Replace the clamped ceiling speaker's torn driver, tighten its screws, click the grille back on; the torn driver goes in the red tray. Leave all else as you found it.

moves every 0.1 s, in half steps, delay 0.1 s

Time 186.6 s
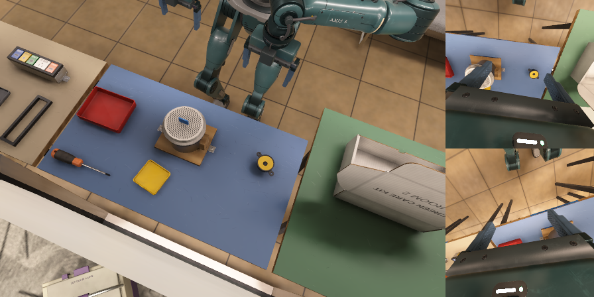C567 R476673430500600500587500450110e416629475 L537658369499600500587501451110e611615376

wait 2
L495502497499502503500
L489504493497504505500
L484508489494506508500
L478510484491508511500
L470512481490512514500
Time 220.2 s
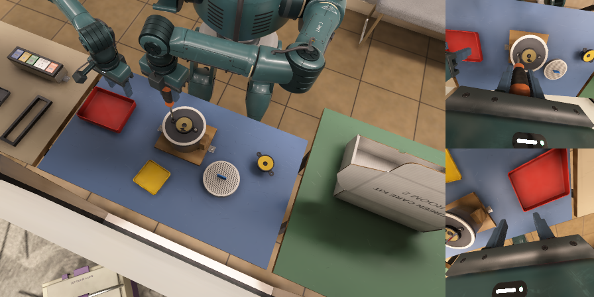C567 R431692375500600500415500553054e388638436 L473668356500600500592500460029e547622345

L494508502500378500500e496484506
L496508501500378500500e497484505
L494508500499378498500
L493508498499378498500
L495508497499378498500
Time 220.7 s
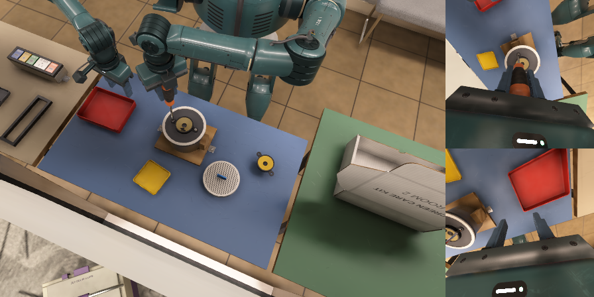C567 R431692375500600500415500553054e388638436 L471668356499600500579500562029e546618347

L497508497499380498500
L496508495499380498500
L498508494499378498500
L498508494499378498500
L500508494499380498500
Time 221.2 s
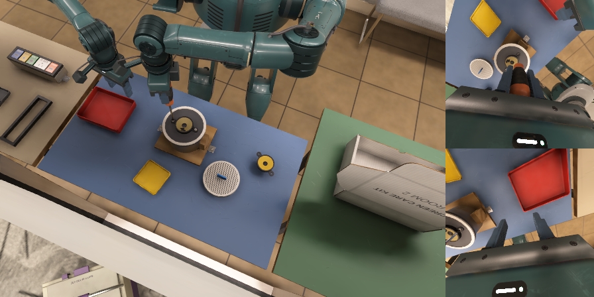C567 R431692375500600500415500553054e388638436 L470668355499600500483500599029e545614348

L502508493501380497500
L504508492501378497500e499476511
L504508494499378498500
L505508496499378498500
L506508498499380498500
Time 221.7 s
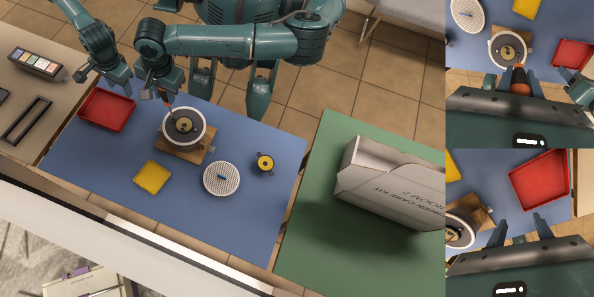C567 R431692375500600500415500553054e388638436 L470668354499600500406499533029e545608351

L508506497501386497500
L506500498501424497500
L502492499500478500500
L499490503500540500500
L497492503500590500500
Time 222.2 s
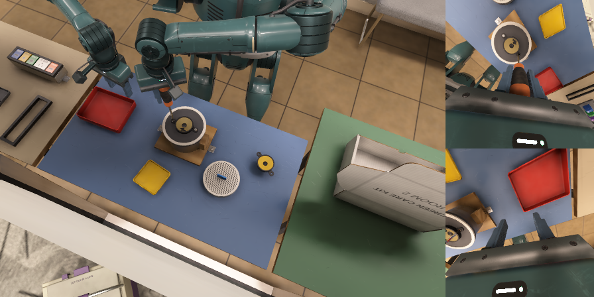C567 R431692375500600500415500553054e388638436 L471667353500600500403500475029e545603353

L495498504500614500500
L495500504500618500500
L496500506500618500500
L496500508500618500500
L498500507500620500500
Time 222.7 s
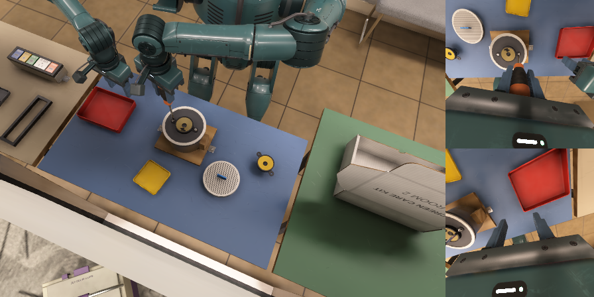C567 R431692375500600500415500553054e388638436 L470666354500600500427500569029e545609350

L500498506500620500500
L502498506500620500500
L504500505502618499500
L506500506502620499500
L506500504501618502500
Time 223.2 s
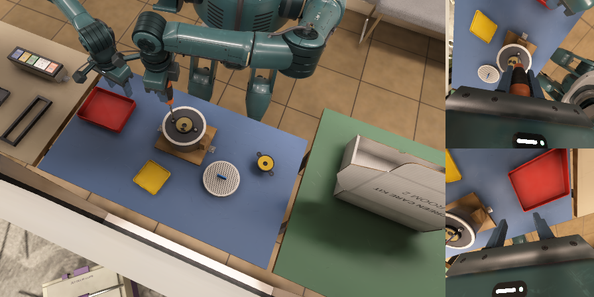C567 R431692375500600500415500553054e388638436 L470666356500600500536500593029e545615348

L507500502501618502500
L507500502500618500500
L506500500500620500500
L506500500500620500500
L505500496500620500500
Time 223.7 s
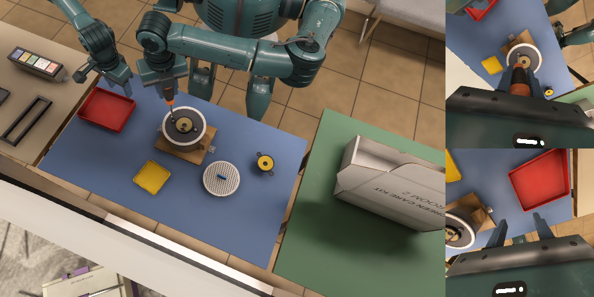C567 R431692375500600500415500553054e388638436 L472666356500600500597500524029e546619346

L505500496500620500500
L504500494500620500500
L504500494500618500500
L502500493500618500500
L500502494500612500500
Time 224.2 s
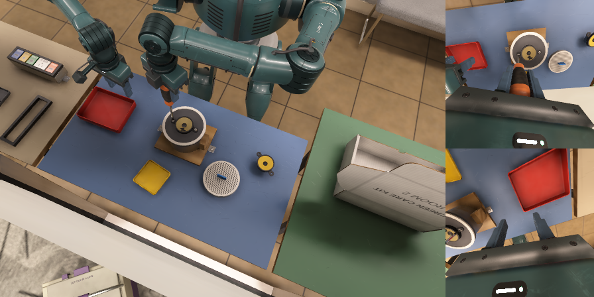C567 R431692375500600500415500553054e388638436 L473666355500600500559500419029e547623345

L499510496500572500500
L500516500
L500512500
L500508500
hold
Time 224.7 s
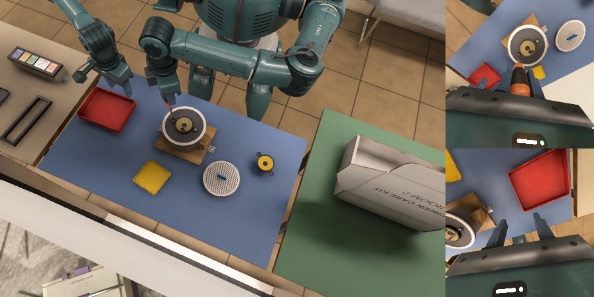C567 R431692375500600500415500553054e388638436 L473667354500600500531500405029e547625345

hold
L501508502499452498500
L500508506499404498500
L500508506499382498500
L497508505500380500500
L497508505499380498500
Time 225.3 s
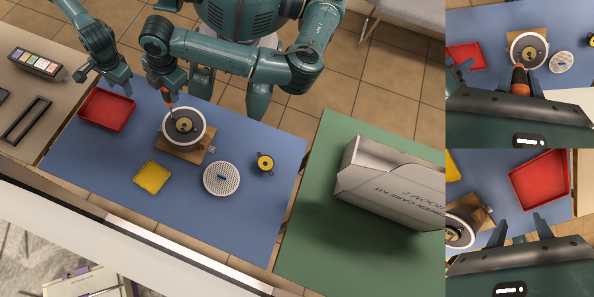C567 R431692375500600500415500553054e388638436 L473667355500600500581500442029e546624345

L495508504499378498500
L494508502499378498500e496484506
L496508501499378498500e498478507
L496508499499378498500e498480507
L496508499499378498500e496488506
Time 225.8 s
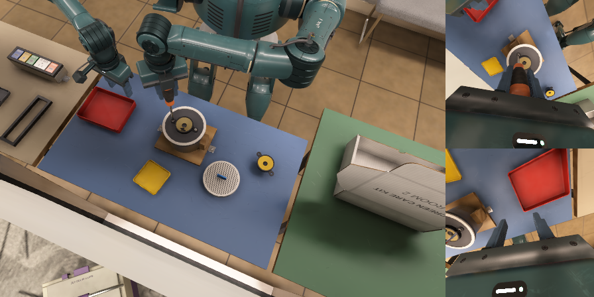C567 R431692375500600500415500553054e388638436 L471667356499600500590501543029e546619346

L495508497499378498500e494488506
L497508497499378498500
L496508495499378498500
L498508494501378497500
L498508494501380497500
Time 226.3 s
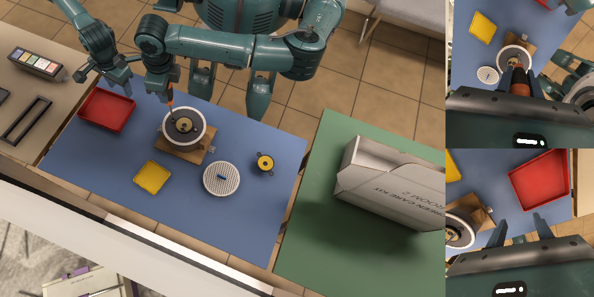C567 R431692375500600500415500553054e388638436 L470667356499600500504500600029e545615348

L500508494501380497500
L502508493501378497500
L503508495499378498500
L504508494499378498500
L505508496501378497500
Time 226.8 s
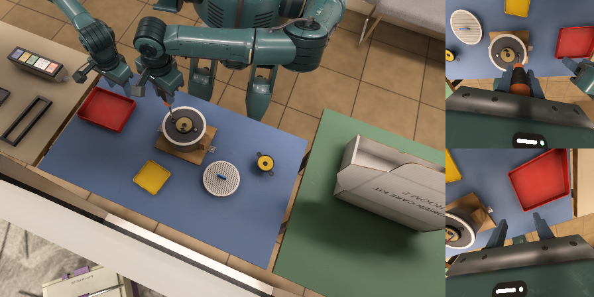C567 R431692375500600500415500553054e388638436 L470667354499600500415499552029e545611349

L507508496501378497500
L506506498499386498500
L504500501499426498500
L503492501500478500500
L498490501502540499500
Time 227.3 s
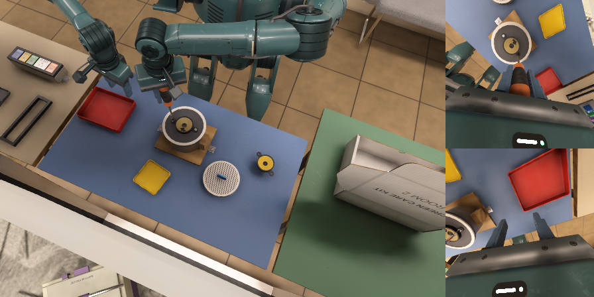C567 R431692375500600500415500553054e388638436 L471667353500600500404500470029e546606352

L496492501502590499500
L493498504500614500500
L496500506500618500500
L496500508500618500500
L497498505501618502500
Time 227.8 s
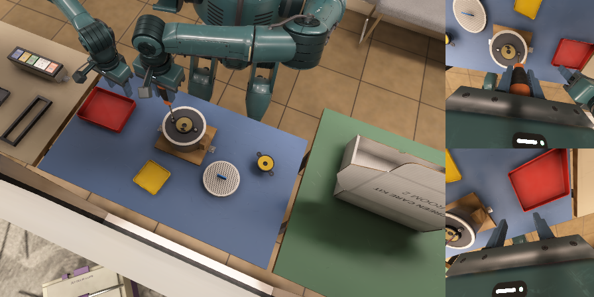C567 R431692375500600500415500553054e388638436 L470666354501600500414500552029e545610350

L500500506501620502500
L502500506500620500500
L502500506500620500500
L502498506500618500500
L504500505500618500500
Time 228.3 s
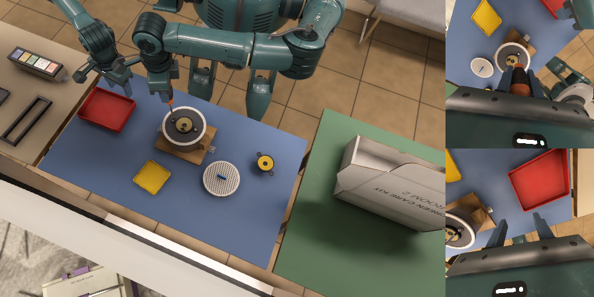C567 R431692375500600500415500553054e388638436 L470666356500600500504500600029e545615348

L506500504500618500500
L508500504502620499500
L507500502502620499500
L506500500500618500500
L506500498500618500500
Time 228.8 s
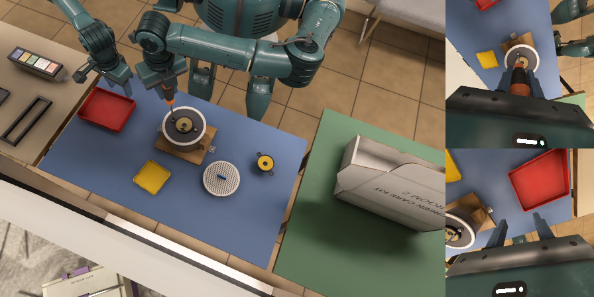C567 R431692375500600500415500553054e388638436 L472666356500600500590500544029e545619346

L506500498500620500500
L505500496500620500500
L504500494500618500500
L504500494502618499500
L502500493502620499500
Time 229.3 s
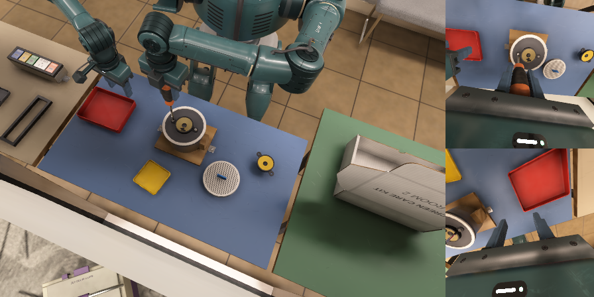C567 R431692375500600500415500553054e388638436 L473666355500600500575500434029e546623345

L500500494500612500500
L501508496500572500500
L500516500500528500500
L500514500
L500508500500500500500
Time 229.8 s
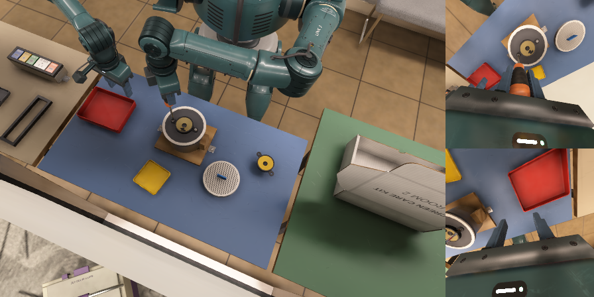C567 R431692375500600500415500553054e388638436 L473667354500600500531500405029e546625345

hold
hold
L501508502500452500500
L502508506499404498500
L500508506499382498500
L497508505499380498500
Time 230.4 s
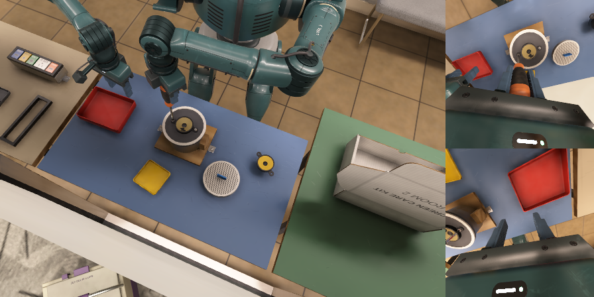C567 R431692375500600500415500553054e388638436 L473667355500600500567500426029e547625345

L497508505499378498500
L497508503499378498500
L497508503499378498500
L494508502499378498500e492484507
L494508500499378498500e494478508
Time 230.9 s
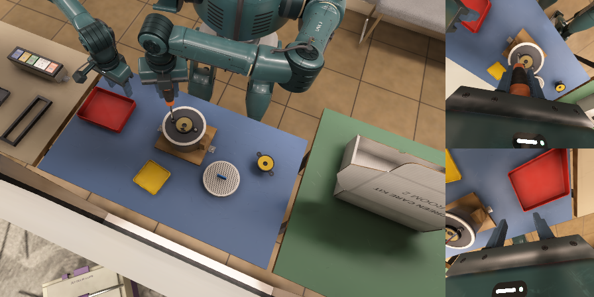C567 R431692375500600500415500553054e388638436 L472667356499600500597501523029e546622345

L495508497499378498500e496480508
L497508497499378498500e494486506
L496508495501380496500
L496508495501380496500
L499508496499380496500
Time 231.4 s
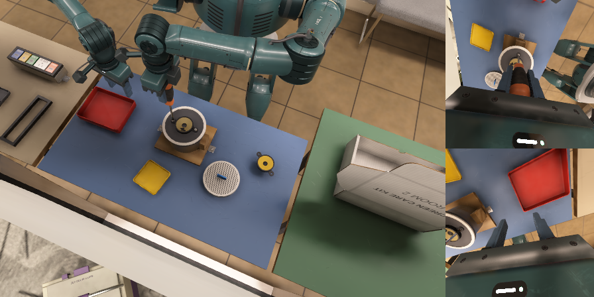C567 R431692375500600500415500553054e388638436 L470667356499600500526500597029e545617347

L501508496499378498500
L502508493501378497500
L502508493501378497500
L503508495501378496500
L505508496501380497500
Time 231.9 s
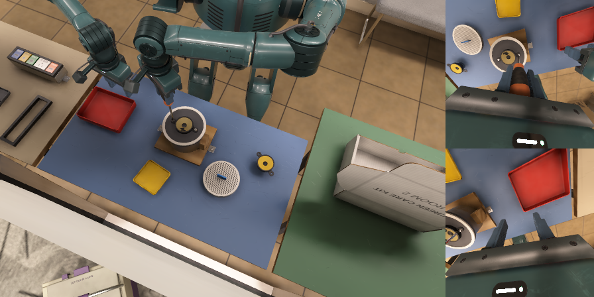C567 R431692375500600500415500553054e388638436 L470667354499600500420499561029e545612349

L507508496501380497500
L508508497501378497500
L506506498501386497500
L504500501501426497500
L503492501499478498500
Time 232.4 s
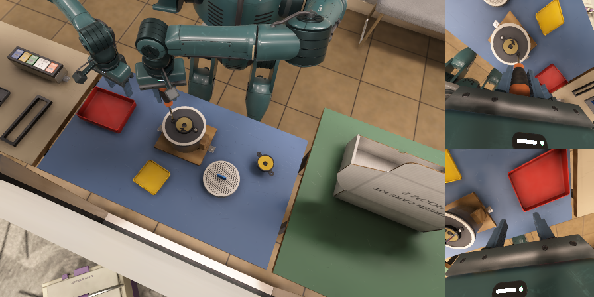C567 R431692375500600500415500553054e388638436 L471667353499600500403499475029e546608350

L499490503499542498500
L495492504502590499500
L493498504502612499500
L495500504500618500500
L497500505501620502500
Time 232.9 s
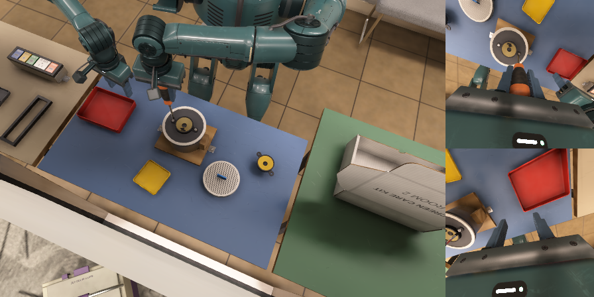C567 R431692375500600500415500553054e388638436 L470666354500600500405500532029e545610350

L498500507501618502500
L500498506500618500500
L501498508500620500500
L502500506500620500500
L504500505500620500500
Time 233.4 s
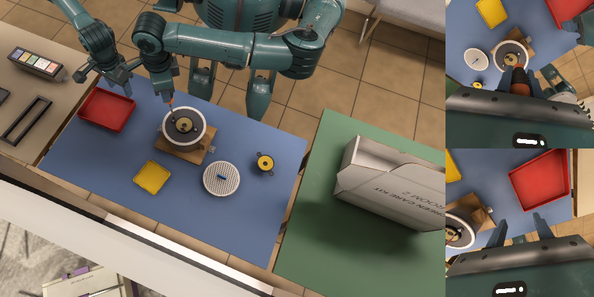C567 R431692375500600500415500553054e388638436 L470666356500600500483500599029e544615348

L506500504500618500500
L506500504502618499500
L505500503502620499500
L505500503501620502500
L506500500500620500500
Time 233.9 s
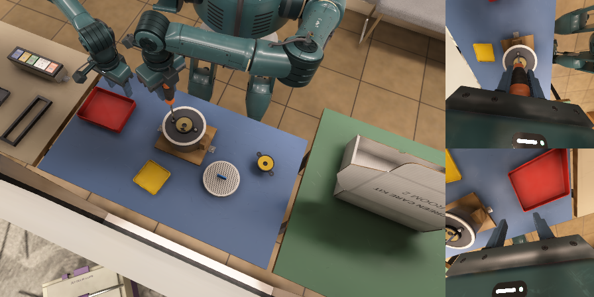C567 R431692375500600500415500553054e388638436 L471666356500600500578500562029e545619347

L508500499500620500500
L506500498500618500500
L505500496500618500500
L504498494500618500500
L504500492502620499500
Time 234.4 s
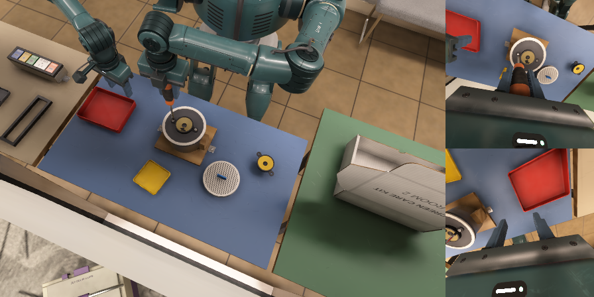C567 R431692375500600500415500553054e388638436 L473666356500600500592500462029e546622345

L502500493500620500500
L500502494500612500500
L499510496500572500500
L500516500500528500500
L500512500
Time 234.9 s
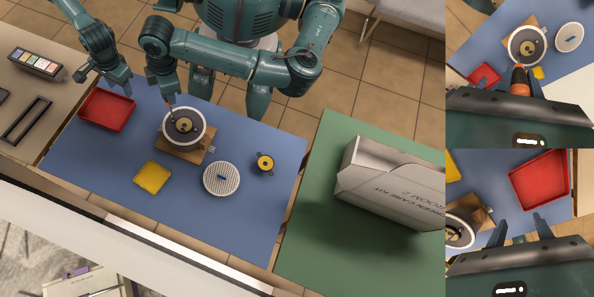C567 R431692375500600500415500553054e388638436 L473667354500600500531500405029e546625345

L502508499
hold
hold
L501508502499452498500
L499508504499404498500
L498508507499382498500
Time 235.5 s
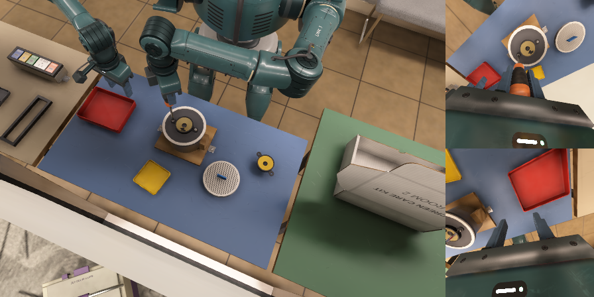C567 R431692375500600500415500553054e388638436 L473667355499600500541500409029e547626344

L497508505499380498500
L497508505499378498500
L497508503499378498500
L497508503499378498500
L496508501499378498500
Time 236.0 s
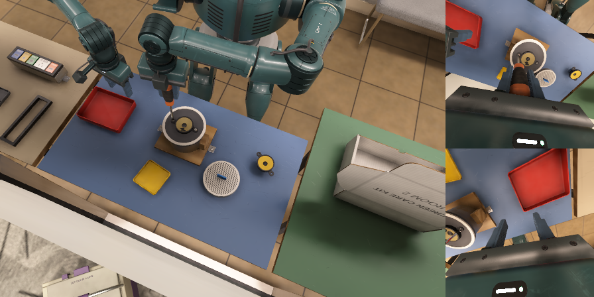C567 R431692375500600500415500553054e388638436 L472667356499600500600501491029e546623345

L496508499499378498500
L495508497499376496500
L495508497501378496500
L497508497501378497500
L499508496499378498500
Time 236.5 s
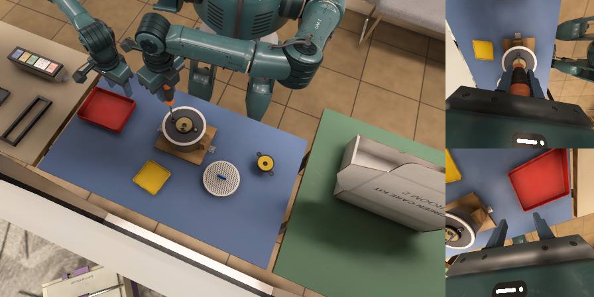C567 R431692375500600500415500553054e388638436 L470667356499600500546500589029e545619347

L498508494501378497500e496480508
L498508494501378496500
L500508494501378496500
L503508495501378497500
L504508494501378497500
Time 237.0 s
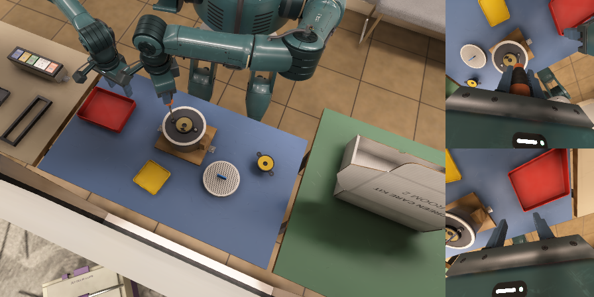C567 R431692375500600500415500553054e388638436 L469667355499600500453500589029e545615348

L505508496501378497500
L505508496501380497500
L506508498501378497500
L506508500501386497500
L504500501499426498500
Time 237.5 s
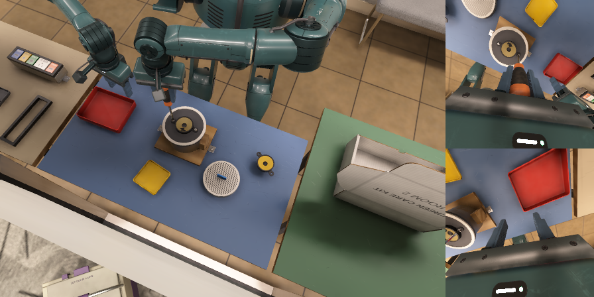C567 R431692375500600500415500553054e388638436 L470667353500600500400500501029e545610350

L503492501500478500500
L499490503502540499500
L497492503502590499500
L495498504500614500500
L493500504500618500500
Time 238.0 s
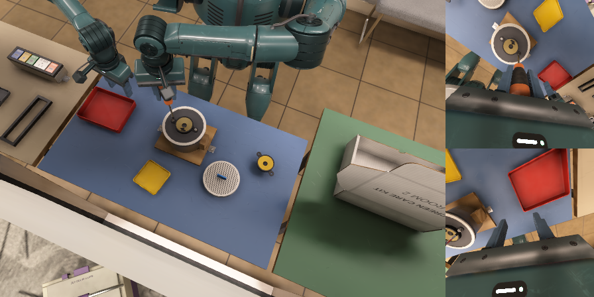C567 R431692375500600500415500553054e388638436 L471666354500600500400500501029e545610350

L496500506500618500500
L497500505501620502500
L500500506501618502500
L502500506500618500500
L503498508500618500500
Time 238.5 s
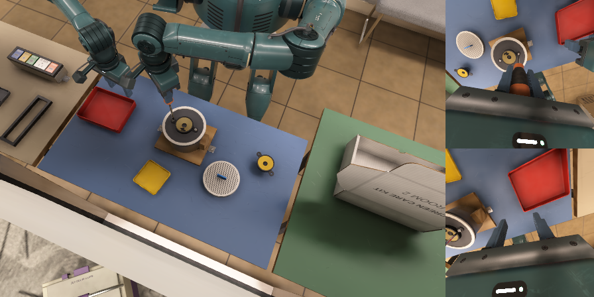C567 R431692375500600500415500553054e388638436 L470666355500600500453500588029e545615348

L503498508500620500500
L504500505500618500500
L505500503500618500500
L507500502502620499500
L507500502502620499500
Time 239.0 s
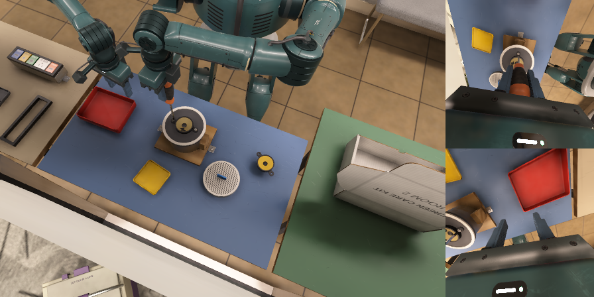C567 R431692375500600500415500553054e388638436 L471666356500600500554500584029e545619347

L506500500500618500500
L506500498500618500500
L508500497500620500500
L505500496500620500500
L504500494500618500500
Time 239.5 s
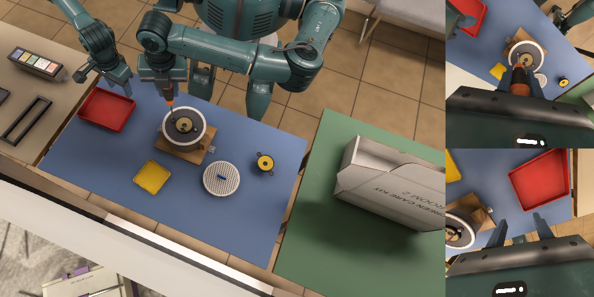C567 R431692375500600500415500553054e388638436 L472666356500600500600500492029e546622345

L503500495502618499500
L502500493500620500500
L500502494500612500500
L501508496500570500500
L500516500500528500500
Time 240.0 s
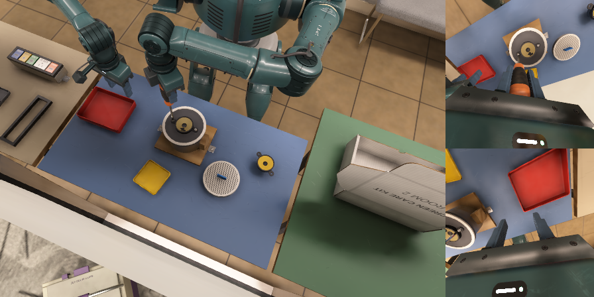C567 R431692375500600500415500553054e388638436 L473666354500600500542500409029e546625345

L500514500
hold
hold
L501508502499452498500
L499508504499404498500
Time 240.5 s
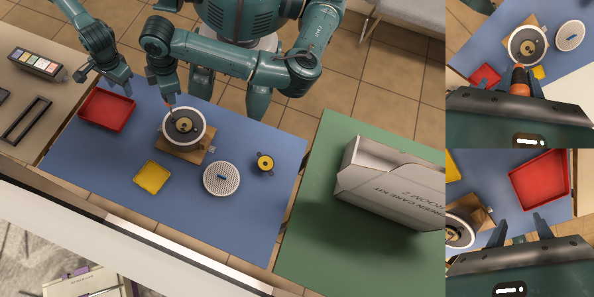C567 R431692375500600500415500553054e388638436 L473667354500600500531500405029e546626344

L500508506499382498500
L497508505499380498500
L497508505499378498500
L497508503499378498500
L497508503499378498500
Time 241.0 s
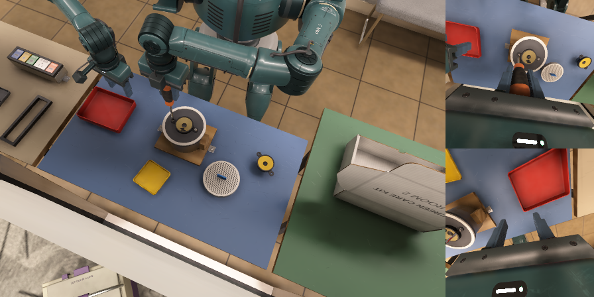C567 R431692375500600500415500553054e388638436 L472667356500600500595500470029e546624345

L496508501499380498500
L496508499499380498500
L496508499499378498500
L495508497501378496500
L495508497501378496500
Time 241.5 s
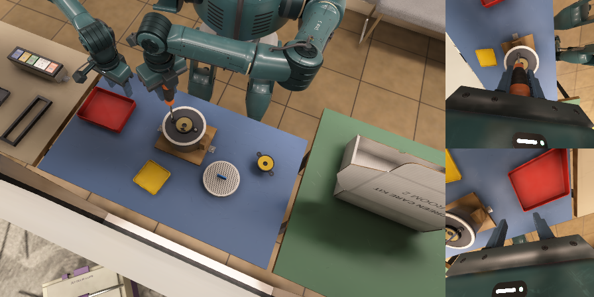C567 R431692375500600500415500553054e388638436 L471667356499600500572501570029e545621346

L497508497501378497500
L499508496499378498500
L500508494501380497500
L500508494501378497500
L503508495501378497500
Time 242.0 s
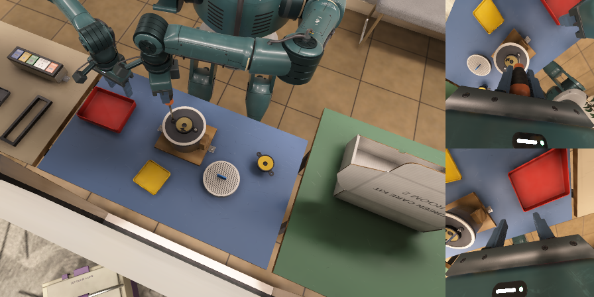C567 R431692375500600500415500553054e388638436 L470667355499600499473500596029e545617347

L503508495501378497500
L505508496501378497500
L505508496501378497500
L508508497502380499500
L506508500502388499500
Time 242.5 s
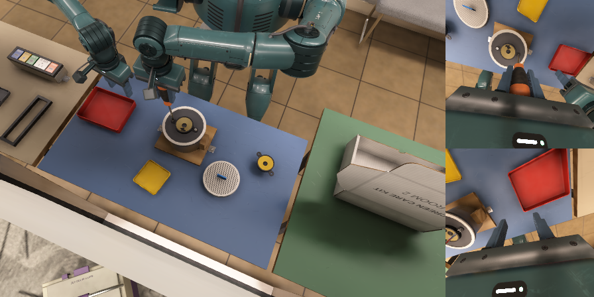C567 R431692375500600500415500553054e388638436 L470667353500600499402500522029e545613348

L504500501501426497500
L501492502501478497500
L499490503502540499500
L495492504500590500500
L495498504500614500500
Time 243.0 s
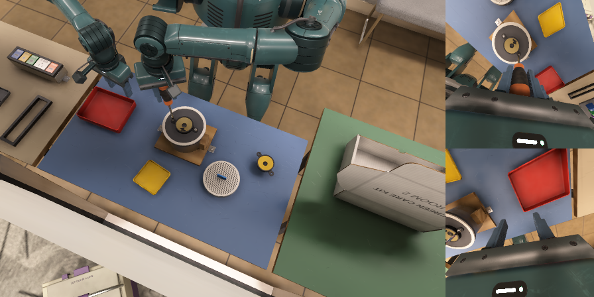C567 R431692375500600500415500553054e388638436 L471666353500600500402500482029e546611349

L494500506500618500500
L496500506500618500500
L497500505501620502500
L500500506503620501500
L502500506500620500500
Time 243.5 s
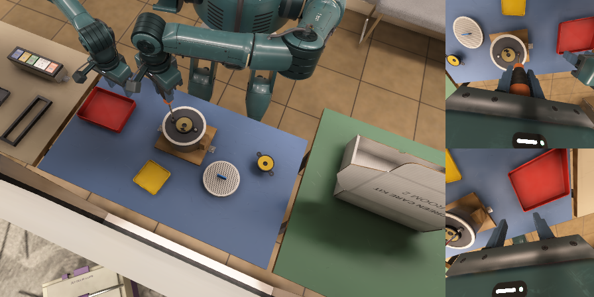C567 R431692375500600500415500553054e388638436 L470666355500600500444500583029e544617348

L503498508500620500500
L504498505500620500500
L504500505500618500500
L506500504500618500500
L507500502500620500500
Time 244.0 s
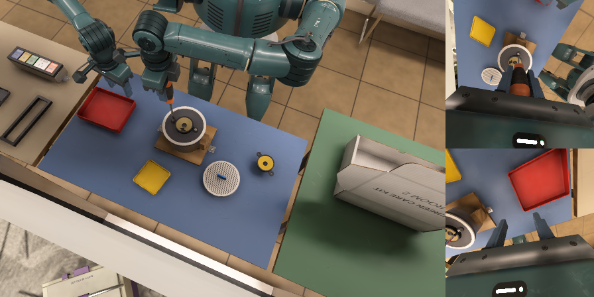C567 R431692375500600500415500553054e388638436 L470665356500600500536500593029e544619347

L506500500502620499500
L506500500502618499500
L506500500500618500500
L506500498501620502500
L505500496500620500500
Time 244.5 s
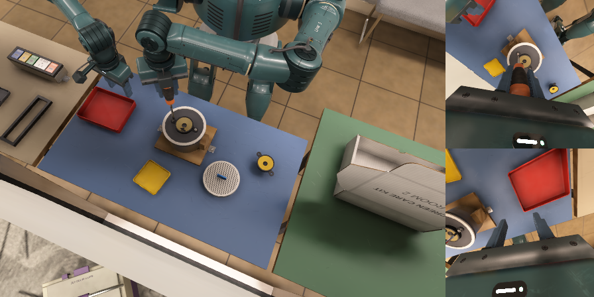C567 R431692375500600500415500553054e388638436 L472665356500600500599500514029e545623346

L504500494500620500500e504494499
L504500494500620500500e506484500
L502498493500618500500
L500500494500610500500
L499510496500572500500
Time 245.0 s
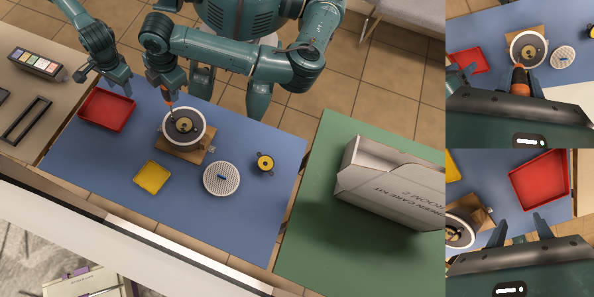C567 R431692375500600500415500553054e388638436 L473665355500600500551500414029e547623345

L499518498500528500500
L500514500
hold
hold
L501508502500452500500
